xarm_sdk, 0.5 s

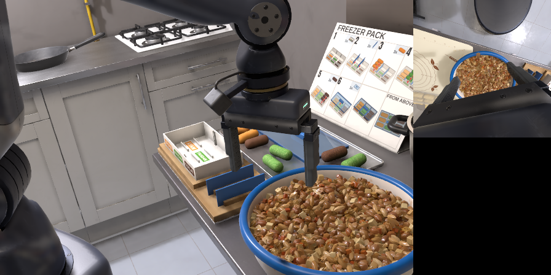R 315 -317 1024, 0 0 -100, 0 100 0, 110. Base. Camera -171 -573 1347, 72 54 -43, 54 -83 -14
arm.set_servo_cartesian([315.1, -316.6, 1024.2, 179.9, 0.1, -180.0])
arm.set_gripper_position(850)
base.move(0.0, 0.0, 0.0)

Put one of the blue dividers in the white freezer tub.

arm.set_servo_cartesian([316.4, -316.0, 1024.0, 180.0, 0.0, -180.0])
base.move(127.9, 60.2, -0.1)
